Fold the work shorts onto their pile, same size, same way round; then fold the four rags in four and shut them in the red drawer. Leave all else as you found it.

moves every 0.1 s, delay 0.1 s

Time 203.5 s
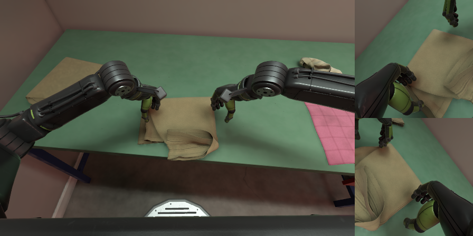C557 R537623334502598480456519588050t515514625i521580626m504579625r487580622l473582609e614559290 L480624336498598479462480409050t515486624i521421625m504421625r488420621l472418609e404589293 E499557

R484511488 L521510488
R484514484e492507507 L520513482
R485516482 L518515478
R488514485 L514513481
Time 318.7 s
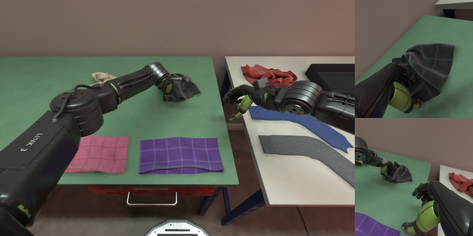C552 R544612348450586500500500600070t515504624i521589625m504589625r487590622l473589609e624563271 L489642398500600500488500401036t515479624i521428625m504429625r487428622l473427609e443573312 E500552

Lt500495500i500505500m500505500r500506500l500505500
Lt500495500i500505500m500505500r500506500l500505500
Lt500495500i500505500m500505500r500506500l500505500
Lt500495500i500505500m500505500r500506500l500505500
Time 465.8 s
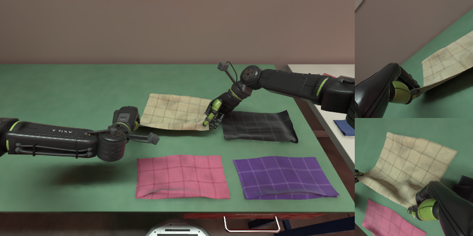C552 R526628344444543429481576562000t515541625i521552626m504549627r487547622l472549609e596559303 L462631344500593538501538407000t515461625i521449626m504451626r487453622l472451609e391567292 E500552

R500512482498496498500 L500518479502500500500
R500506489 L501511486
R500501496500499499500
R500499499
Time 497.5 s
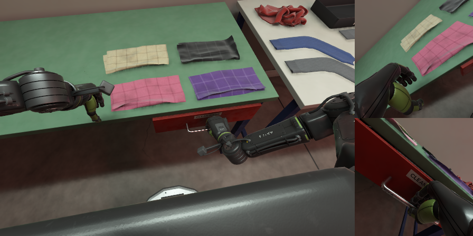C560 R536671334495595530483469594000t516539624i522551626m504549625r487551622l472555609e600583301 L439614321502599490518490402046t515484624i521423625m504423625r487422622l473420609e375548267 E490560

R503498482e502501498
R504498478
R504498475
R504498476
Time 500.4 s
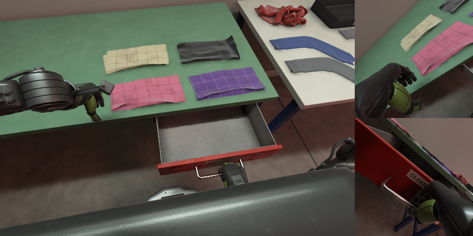C560 R544671286495595530483469594000t515539624i520552626m504550625r488551622l472555609e609595280 L439614321502599490517490402046t515484624i521423625m504423625r487422622l473420609e375548267 E490560

R503499490t501516494i500489495e503502490
R503499491e504501489
R502499494t501515495i499490496m500496498r501495497e504501491
Re502500494
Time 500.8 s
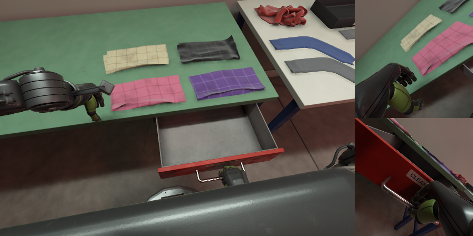C560 R544671283495595530483469594000t515539624i521551625m504549625r488551621l472555609e610596276 L439614321502599490517490402046t515484624i521423625m504423625r487422622l473420609e375548267 E490560

hold
R502499498m500498499
hold
Rr500496497
R502499496
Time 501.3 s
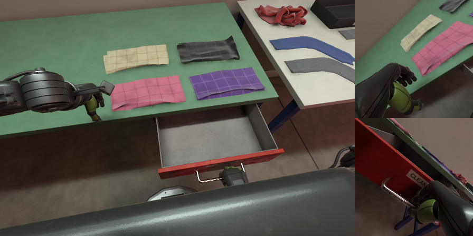C560 R544671283495595530483469594000t515539624i520551625m504548624r488551621l472555609e610596276 L439615321502599490518490402046t515484624i521423625m504423625r487422622l473420609e375548267 E490560

R502499493
R503499489
R504499487
R503499488
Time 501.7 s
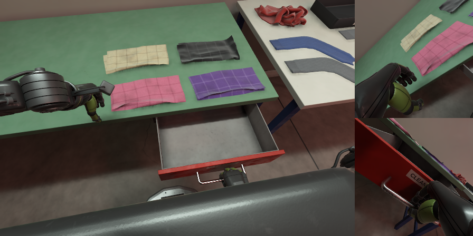C560 R545671280495595530483469594000t515539624i520551625m504548624r488552621l472555609e610597274 L439615321502599490517490402046t515484624i521423625m504423625r487422622l473420609e375548267 E490560

R503499491
hold
hold
hold
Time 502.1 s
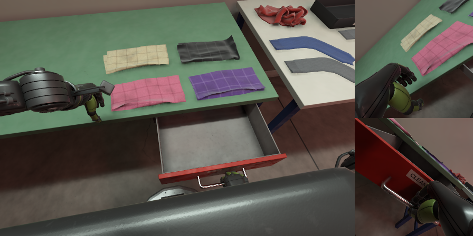C560 R545671278495595530483469594000t515539624i520551625m504548624r488552621l472555609e610597273 L439614321502599490518490402046t515484624i521423625m504423625r487422622l473420609e375548267 E490560

R502499497
R502499495
R503499492
R503499490
R503499490t500514495r501496498l499497499
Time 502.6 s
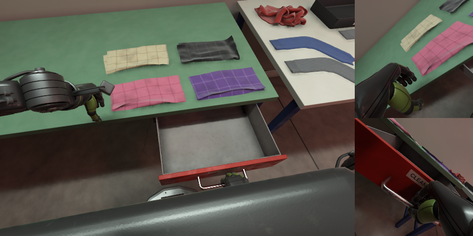C560 R546671276495595530483469594000t515539624i520551625m504548624r488552621l472555609e610598272 L439615321502599490517490402046t515484624i521423625m504423625r487422622l473420609e375548267 E490560

R503499491
R503499492e503501491
R503499493500501500500e504501490
hold
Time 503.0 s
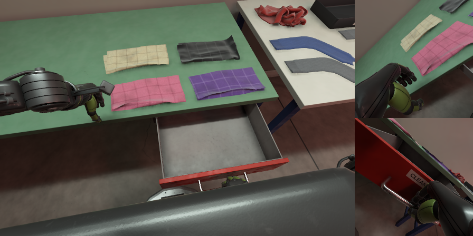C560 R546671274495595530483469594000t515539624i520551625m504548624r488552621l472555609e610598270 L439614321502599490517490402046t515484624i521423625m504423625r487422622l473420609e375548267 E490560

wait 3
R502499498t500507497i500495498m500499499r500498499l500499500
Rt500501500i500499500m500499500r500501500l500500501
R501499498t500498500i500502500m500502500r500502500l500502500
Rt500496500i500506500m500504500r500504500l499505500
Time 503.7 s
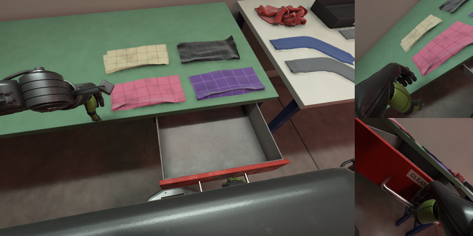C560 R546671273495595530483469594000t515538624i520553626m504549625r488553621l472556610e611598269 L439614321502599490517490402046t515484624i521423625m504423625r487422622l473420609e375548267 E490560

Rt500490500i500512499m500512500r500510500l500509499
R501499498t500487500i500516500m500518500r500516501l500512499
Rt500492500i500511500m500516500r500511500l501508500
Ri500505500m500508501l500506500
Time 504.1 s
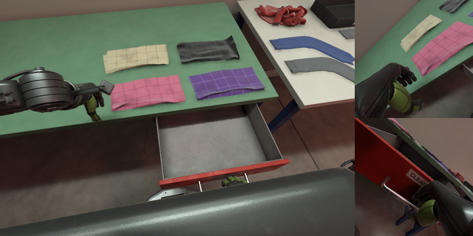C560 R546671273495595530484469594017t515529624i520563625m503560625r488563621l472565609e611598269 L439614322502599490517490402046t515484624i521423625m504423625r487422622l473420609e375548267 E490560

Rm500505501l500502500
hold
Ri501499500m501503501
Rm501504501
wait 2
R499492501501500500500
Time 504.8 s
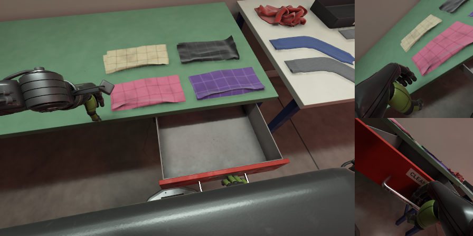C560 R546671272495595530484469594026t515526624i521567625m504567625r488568621l472570609e611599269 L439614322502599490517490402046t515484624i521423625m504423625r487422622l473420609e375548268 E490560

R500484500502500500500
R501477500503500500500m500503500
R501471499504500501500
R501469500506498501500e512487490
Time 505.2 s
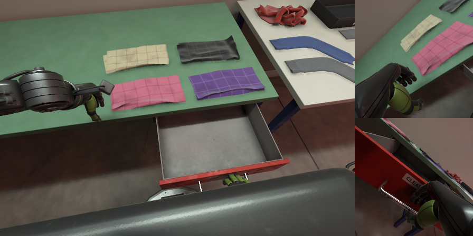C560 R546663272494594534484466593027t515526624i521567625m505569626r488568621l472570609e614596268 L439614322502599490517490402046t515484624i521423625m504423625r487422622l473420609e375548267 E490560

R502470501507497501500m499499500
R503470504508495502500m499498500
R504472508509494502500m500497500
R504477510507494502500
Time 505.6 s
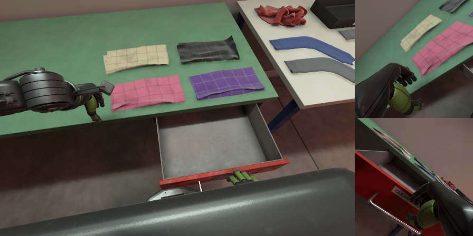C560 R547652273491591542481458588027t515526624i521567625m504569625r488568621l472570609e618591265 L439614322502599490517490402046t515484624i521423625m504423625r487422622l473420609e375548268 E490560

R503484508505496501500
R501492504503498501500
R500497501
hold
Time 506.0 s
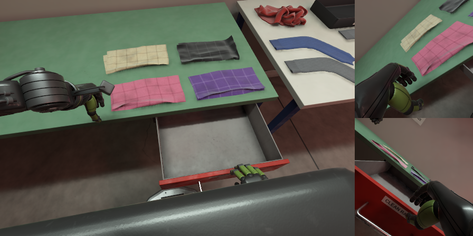C560 R548644277487587548476450584026t515526624i521567625m504567625r488568621l472570609e621584266 L439614322502599490517490402046t515484624i521423625m504423625r487422622l473420609e375548267 E490560

hold
R498498512499498499500t500489500i500511500m500511500r500511500l501510500 L501498501500502500500t500501500i500499500m500499500r500499500l500499500
R496497525497495498500 L501497502501505500500
R494494539495492497500l500509500 L502496504501508500500
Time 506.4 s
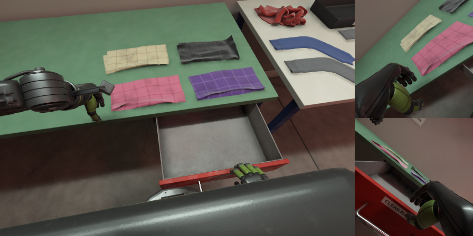C560 R548644279486587547475451583029t515525624i521569625m504569626r488570621l472572609e622583267 L439614322502599490516490402047t515484624i521423625m504423625r487422622l473420609e375548268 E490560

R492491548494491497500 L503496504501510500500
R492489550494490497500 L504495505501511500500
R492488549493489497500 L504495505501511500500
R493486547493490496500 L504494506501511500500
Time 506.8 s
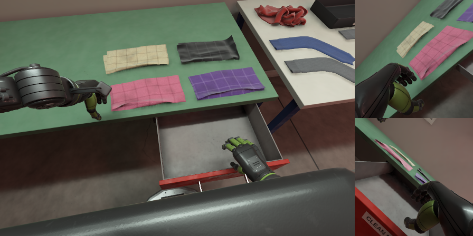C560 R544642298485591538463459583048t515515624i521578625m504578626r488579621l473581609e626569271 L440613324500600491502491400048t515485624i521422625m504422625r487421622l473419609e374547266 E490560

R493485545494490496500 L505494506501511500500
R493485543494489497500 L506493506501511500500
R493484541494489496500 L506493507501512500500
R488481537495488495500e495492519 L506492507502514500500
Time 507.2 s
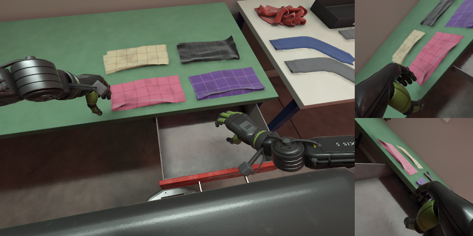C560 R541636320485596524446472579048t515515624i521578625m504578625r488579621l472581609e627560274 L443610327498600493483493402048t515485624i521422625m504422625r487421622l473419609e374546267 E490560

R482478533496486495500e490492527 L506492507502515499500
R476475531496485495500e486489534 L506492508502515499500
R470472528496484495500 L507491508502516500500
R465471525496484495500 L508491508502516500500
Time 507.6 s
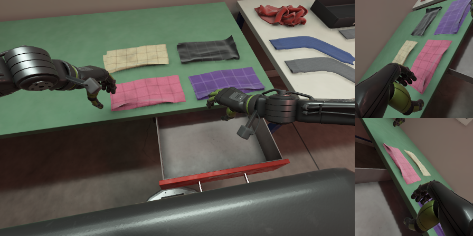C560 R534628333487598515430480569048t515515624i521578625m504578625r488579621l472581609e623557284 L445607331498600496464495407048t515485624i521422625m504422625r487421622l473419609e374545267 E490560

R462471524496485494500 L508490509502516500500e504492506
R460472523496485494500 L509491509502516500500
R458472521496484495500 L510491509502516499500
R459475521496485495500 L511492509502516499500
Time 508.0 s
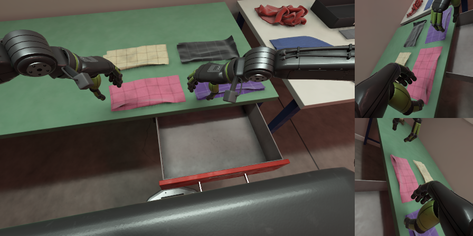C560 R516615345494600505413492549048t515515624i521578625m504578625r488579621l472581609e605544308 L450603335497600500440498420048t515485624i521422625m504422625r487421622l473419609e377542270 E490560

R460478521497485495500 L512492509502516500500
R462481521498484496500 L513493508501516500500
R463484522499484498500 L514494508501516500500
R464486522499483500500 L516494509501515500500
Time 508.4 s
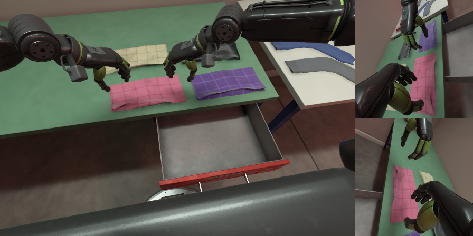C560 R501607354500600501404500530048t515515624i521578625m504578625r488579621l472581609e591540317 L454601339498600502424500435048t515485624i521422625m504422625r487421622l473419609e380542274 E490560

R464487521500483500500 L518494510501515500500
R464488521501483500500 L519494510501515500500e517499520
R464489521501484500500 L520495509500514501500e518500520
R465490519500485500500 L521495509501514501500e519504520
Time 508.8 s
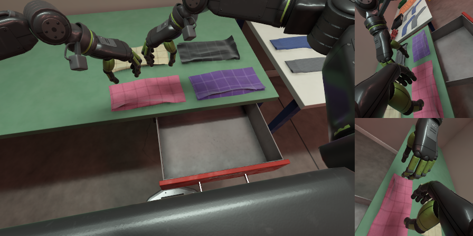C560 R485601364501600500400501504048t515515624i521578625m504578625r488579621l472581609e571545325 L462599344498600504411500454048t515485624i521422625m504422625r487421622l473419609e385542281 E490560

R466492517500485500500 L521496508501513500500e519507519
R471495514501487500500 L518497507500511500500e517506516
R478496511501490500500 L514497505500509500500e514503512
R488498506500494500500 L509498503501505500500
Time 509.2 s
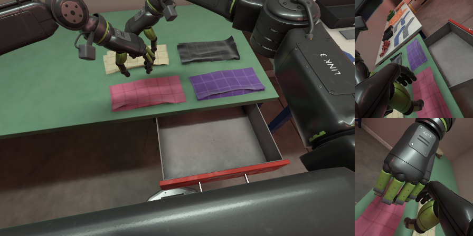C560 R469598372500600500402500479048t515515624i521578625m504578625r488579621l472581609e540548326 L471598348499600504404500473048t515485624i521422625m504422625r487421622l473419609e395545290 E490560

R497499501 L504499500
hold
R502499499 L502499499500500500500
hold
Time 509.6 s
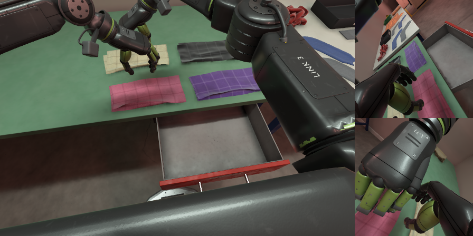C560 R466597374500600499403500476048t515515624i521578625m504578625r488579621l472581609e535548325 L472597349499600505403500476048t515485624i521422625m504422625r487421622l473419609e396544291 E490560

hold
R501501498e500504500 L501501499e501504501
R502507498e500511500 L501508498e501510501
R502515498e499518500 L501516498e501517501
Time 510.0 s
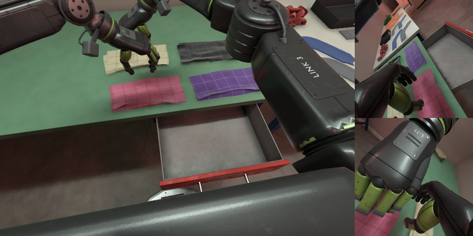C560 R466597374500600500403500476048t515515624i521578625m504578625r488579621l472581609e536549325 L473597349499600505403500476048t515485624i521422625m504422625r487421622l473419609e396545291 E490560

R502522498e498523500 L501521499e501522501
R501526498e498526499 L501525500e502526501
R501524499e498525499 L501525499e501526501
R501522499e497524499 L501523499e501524501
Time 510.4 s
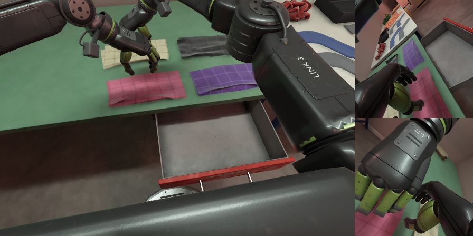C560 R466599374500600500403500476048t515515624i521578625m504578625r488579621l472581609e536549325 L472598349499600505403500476048t515485624i521422625m504422625r487421622l473419609e396545291 E490560

R501521499e498523500 L500521499e501523501
R501521498e498523500 L500520499e501523501
R501519498e498522500 L501519499e501523501
R501515498e498520500 L501515499e501520501
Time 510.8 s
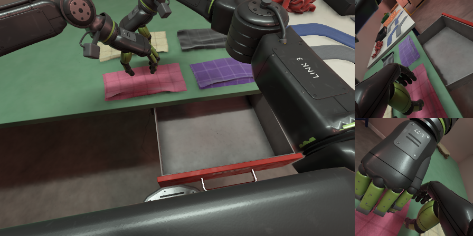C560 R466599374500600500403500476048t515515624i521578625m504578625r488579621l472581609e535549325 L472599349499600505403500476048t515485624i521422625m504422625r487421622l473419609e396545291 E490560

R501508499e498512500 L501508499e501513501
hold
hold
hold
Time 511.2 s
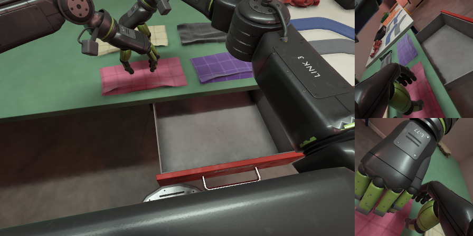C560 R466597374500600500403500476048t515515624i521578625m504578625r488579621l472581609e535548325 L472597349499600505403500476048t515485624i521422625m504422625r487421622l473419609e396544291 E490560

hold
hold
R502503498 L501504499
R502508498 L501509499
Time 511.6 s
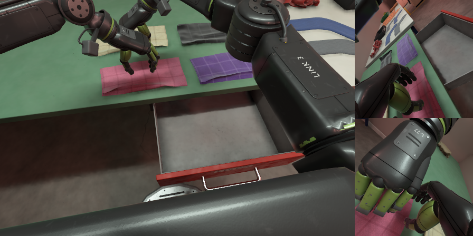C560 R466597374500600500403500476048t515515624i521578625m504578625r488579621l472581609e535548325 L472597349499600505403500476048t515485624i521422625m504422625r487421622l473419609e396545291 E490560

R502515499 L501515499
R502519499501500501500 L501519499
R502520498 L501520499
R502519498 L501519499
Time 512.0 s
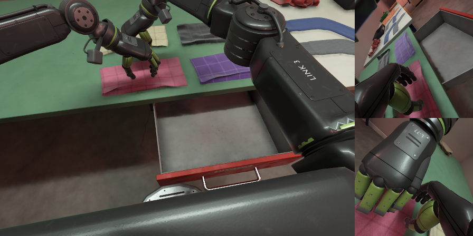C560 R467605374500600500403500476048t515515624i521578625m504578625r488579621l472581609e536553325 L472605349499600505403500476048t515485624i521422625m504422625r487421622l473419609e396549291 E490560

R502515498 L501516499
R502510499 L501511499
R502505499 L501505499
hold
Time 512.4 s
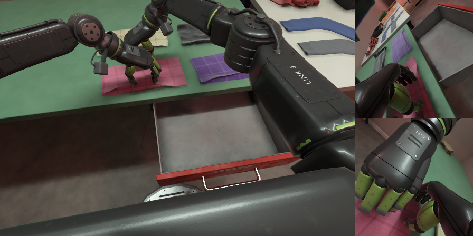C560 R467611374500600500403500476048t515515624i521578625m504578625r488579621l472581609e536556325 L473611349499600505403500476048t515485624i521422625m504422625r487421622l473419609e396552292 E490560

R501499498
hold
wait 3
R502498498 L501499499
hold
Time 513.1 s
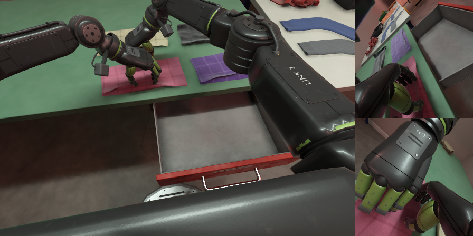C560 R467611374500600500403500476048t515515624i521578625m504578625r488579621l472581609e536556325 L473611349499600505403500476048t515485624i521422625m504422625r487421622l473419609e396552292 E490560

hold
R501499498
hold
R501500499 L501500500
R501502499 L501502500e502498502
R501504498 L501504499
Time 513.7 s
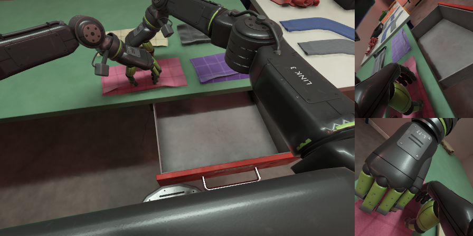C560 R467611374500600500403500476048t515515624i521578625m504578625r488579621l472581609e536556325 L473611349499600505403500476048t515485624i521422625m504422625r487421622l473419609e396552292 E490560

R501506498 L501506499
R501506499 L501506499
R501505498 L501506499
R501503498
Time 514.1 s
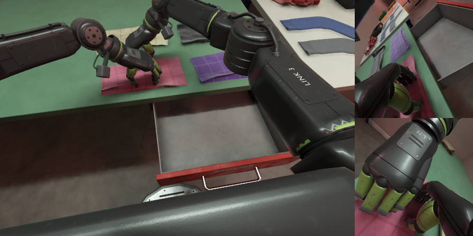C560 R467613374500600500403500476048t515515624i521578625m504578625r488579621l472581609e536557325 L473613349499600505403500476048t515485624i521422625m504422625r487421622l473419609e397552292 E490560

L500501499
L500501499
hold
Rt500501501m499501500
